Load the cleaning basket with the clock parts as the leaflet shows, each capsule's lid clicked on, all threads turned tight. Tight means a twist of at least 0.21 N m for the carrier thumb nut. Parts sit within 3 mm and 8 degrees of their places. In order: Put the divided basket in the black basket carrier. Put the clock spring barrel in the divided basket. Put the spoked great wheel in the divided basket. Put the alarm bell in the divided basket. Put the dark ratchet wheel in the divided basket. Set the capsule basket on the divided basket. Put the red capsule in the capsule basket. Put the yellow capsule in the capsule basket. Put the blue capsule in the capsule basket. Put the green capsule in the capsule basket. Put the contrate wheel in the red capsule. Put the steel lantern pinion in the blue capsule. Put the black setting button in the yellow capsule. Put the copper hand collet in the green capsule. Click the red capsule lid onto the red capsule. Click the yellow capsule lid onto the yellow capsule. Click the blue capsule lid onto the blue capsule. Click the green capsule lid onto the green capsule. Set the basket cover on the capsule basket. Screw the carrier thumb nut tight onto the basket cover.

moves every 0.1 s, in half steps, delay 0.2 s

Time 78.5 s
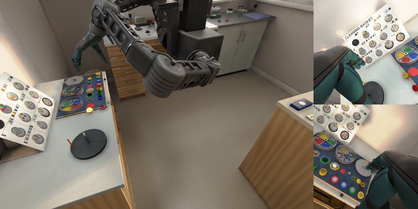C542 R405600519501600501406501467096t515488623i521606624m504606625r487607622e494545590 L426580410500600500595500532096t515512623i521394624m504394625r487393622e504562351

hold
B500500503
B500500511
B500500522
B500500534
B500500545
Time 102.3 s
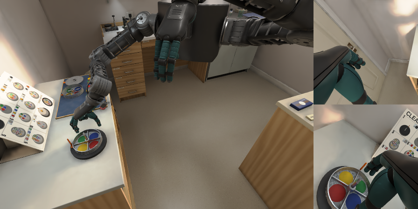C542 R414641371498600496406497465084t515497625i523597626m506597626r490540565e412600469 L506550345500600500542500591096t515512623i521394624m504394625r487393622e603532360

hold
hold
Rm500498499
Rt500497500i498503500m499484497
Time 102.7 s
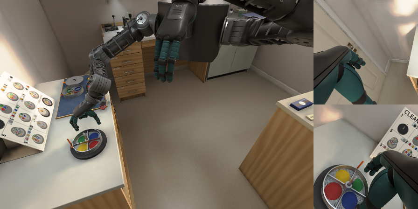C542 R413641373498600496406497465084t515497625i523597626m506597626r490540565e411600471 L506550345500600500542500591096t515512623i521394624m504394625r487393622e603532360

Rt500494499i495506499m499460482
Rt500492499i493507499m499455464
Rt500493498i494506498m501468455
Rt500496499i498503499m500487473
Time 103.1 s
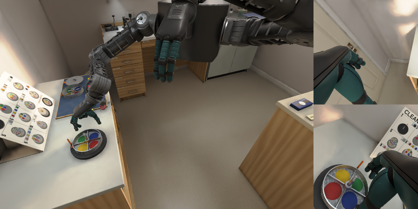C542 R413641373498600496406497465078t515494624i521600625m506576620r490540565e411600471 L506550345500600500542500591096t515512623i521394624m504394625r487393622e603532360

Ri498501500m501497490
Ri499500500m500499495
hold
R496502509502500501500t500512501i500489501m500500497
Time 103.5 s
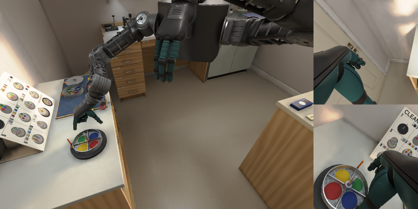C542 R413641373498600496406497465072t515488623i516606624m506544579r490540565e411600471 L506550345500600500542500591096t515512623i521394624m504394625r487393622e603532360

R486506528507500502500i500488501
R478512551513502503500t500513500i500487500
R470518569518502506500t500512500i500488500e483478539
R464520579522500507500t500514500i500487500
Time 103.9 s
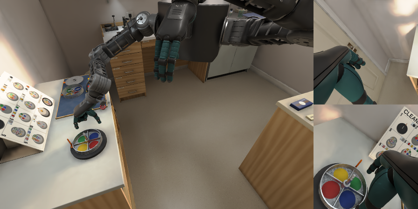C542 R412641375497600499406497465057t515497624i515595625m506543574r490540565e411599473 L506550345500600500542500591096t515512623i521394624m504394625r487393622e603532360

R461520584527500508500t500509500i500493500
R461522584529502507500t500509500i500492500m500500499
R461524584529502509500t500502500i500496500m501500500
R462522586529502509500t500503500
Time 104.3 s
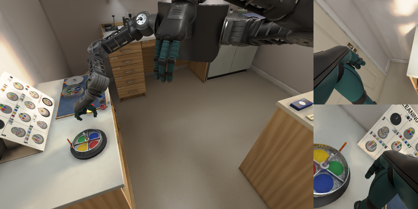C542 R405645392492599514406497465035t515512624i515580625m506544574r490540565e407595482 L506550345500600500542500591096t515512623i521394624m504394625r487393622e603532360

R462522586529502507500t500504500i500495500
R463522582526502506500t501515498i502484497m500500497r500500498
R466524577522502507500t500504500i500497500m499500500r500500501
R472524563518502506500t500496501i499506501r500500501
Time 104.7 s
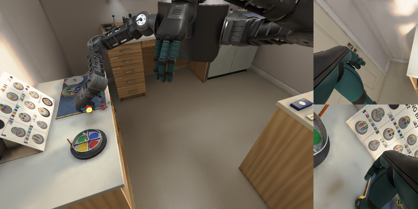C542 R396650411486593534406498466028t515517624i515575625m507543574r490540565e405590491 L506550345500600500542500591096t515512623i521394624m504394625r487393622e603532360

R480526544511500503500
R487522524t500496500
hold
R499502502
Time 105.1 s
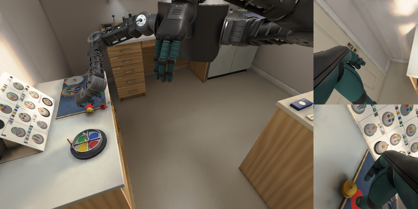C542 R390655425483587546406499467025t515518625i515575626m506543574r490540566e405587497 L506550345500600500542500591096t515512623i521394624m504394625r487393622e603532360

hold
hold
R506514490493498504500
R510530481485494506500
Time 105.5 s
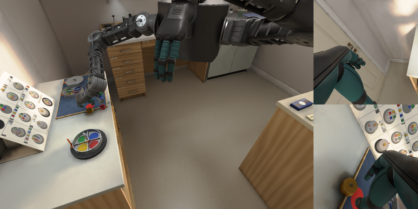C542 R389656426483587546406499467027t515518624i515576626m506543574r490540566e405587498 L506550345500600500542500591096t515512623i521394624m504394625r487393622e603532360

R509536487487494505500
R502530500
R499518502
hold
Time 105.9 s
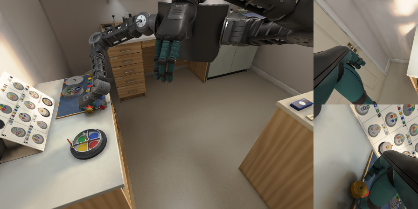C542 R390662424479590539407494464027t515518624i515576626m506543574r490540566e405589498 L506550345500600500542500591096t515512623i521394624m504394625r487393622e603532360

hold
hold
Rt500505500i500493499
hold
Rt500505500i500494500
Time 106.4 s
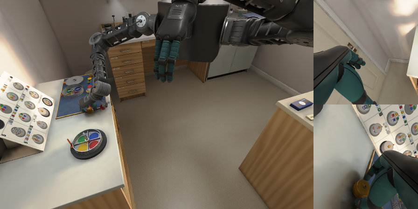C542 R390663424479590539407493464027t515518624i515575626m506543574r490540566e406590498 L506550345500600500542500591096t515512623i521394624m504394625r487393622e603532360

Rt500504500i500496500
Rt500499500i500496500
Rt500502499
Rt500508498i501492498m500500498r500500498
Rt501514497i502489497m500500497r500500497
R500496500m500500497r500500497
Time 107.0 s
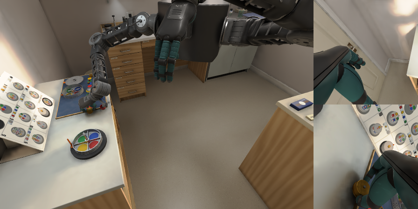C542 R390663424479590539407493464019t515521624i515569626m506543574r490540566e406590498 L506550345500600500542500591096t515512623i521394624m504394625r487393622e603532360

R500478498i501489497m500500497r500500497
R502458493498498500500m500500497r500500497
R512440472498494499500m500500497r500500497
R520434450497488495500e495492479
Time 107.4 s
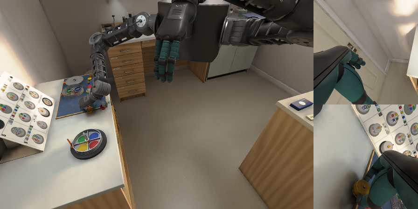C542 R390662424479590539407494464017t515523624i516568625m506543570r490540562e405589499 L506550345500600500542500591096t515512623i521394624m504394625r487393622e603532360

R529446427494480491500m500500497r500501497e495496470
R535460417491472488500
R537470417488466486500m500500497r500501498
R533474419488466486500
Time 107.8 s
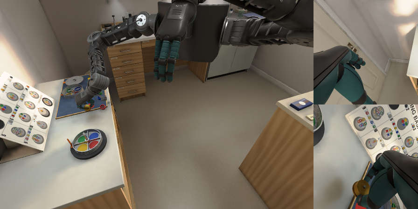C542 R394649414478591534410495456017t515523624i515568625m506544567r490541559e404587495 L506550345500600500542500591096t515512623i521394624m504394625r487393622e603532360

R532476424488466486500m500501498r500501499
R532474424488466486500
R531474424488466486500
R530474422488466486500
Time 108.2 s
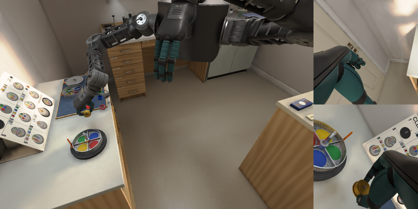C542 R402644396481596522423500436017t515523624i515568625m506544564r490542557e405589490 L506550345500600500542500591096t515512623i521394624m504394625r487393622e603532360

R531472420488466486500
R534476415488466486500
R537488410491472488500
R536506415492478492500
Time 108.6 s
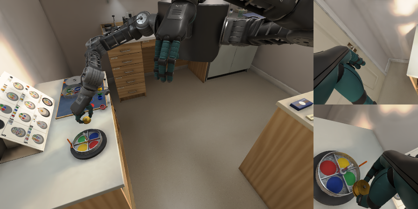C542 R409639379487599511442501419018t515523624i515568625m506545563r490542556e405590483 L506550345500600500542500591096t515512623i521394624m504394625r487393622e603532360

R526540440e516522457
R511568470
R502572491
R500556500 L500500500
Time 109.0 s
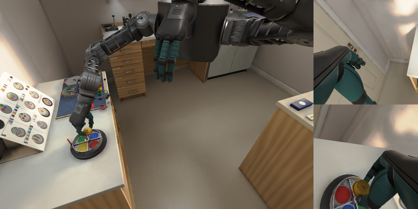C542 R416640362492600504456500410018t515523624i515568625m506545563r490542556e409595472 L506550344500600500542500591096t515512623i521394624m504394625r487393622e603532360

R500530500
hold
hold
hold
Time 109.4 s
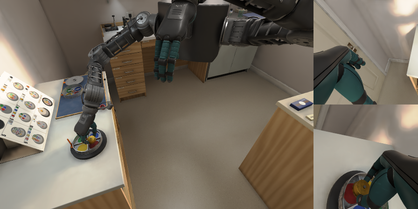C542 R417652361492600504456499410018t515523624i515568625m506545563r490542556e411599471 L506550345500600500542500591096t515512623i521394624m504394625r487393622e603532360

R502516501
R502534501
R502538500
R502528500
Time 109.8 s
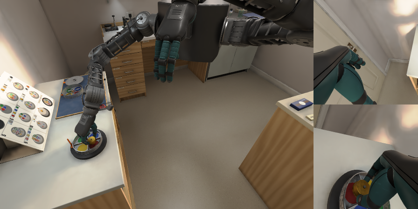C542 R417654361492600503456499410018t515523624i515568625m506545563r490542556e411599471 L506550345500600500542500591096t515512623i521394624m504394625r487393622e603532360

R500514500
hold
hold
R500500500
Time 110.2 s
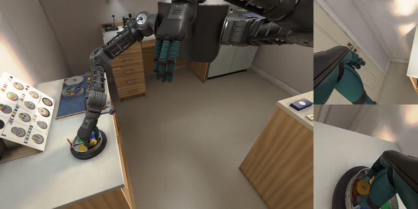C542 R417659361492600503455499410018t515523624i515568625m506545563r490542556e412602471 L506550345500600500542500591096t515512623i521394624m504394625r487393622e603532360

Rt501509498i501491498r500501499
Rt500503500i500497500r500501500
R500502500t500499500i500501500r500499500
Rt500497500i500503500r500499501
Rt500496500
hold
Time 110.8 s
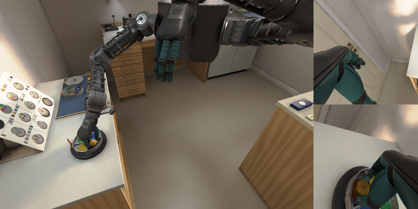C542 R417659361492600503455499410019t515523624i515569626m506545563r490543556e412602471 L506550345500600500542500591096t515512623i521394624m504394625r487393622e603532360

Ri500501500
hold
Rt499496500i500502500
hold
R498498500t498495500
R499482502
R499460502
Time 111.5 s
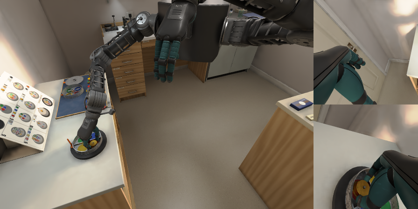C542 R417660361492600503455499410022t516521624i515571625m506545563r490542557e412602471 L506550344500600500542500591096t515512623i521394624m504394625r487393622e603532360

R500434500
R499418502t500502501i500501500m500499505r500499504
R490418525m500500506r500499505e477460522
R479434555500502500500t501502500i500501500m500500506r500498506
